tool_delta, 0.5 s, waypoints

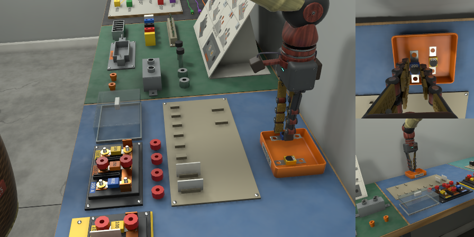R 220 518 684, 0 100 0, 8 0 -100, 18. Camera 583, -2 57 82, 100 4 0

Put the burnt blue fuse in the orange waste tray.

R503499527500500500494
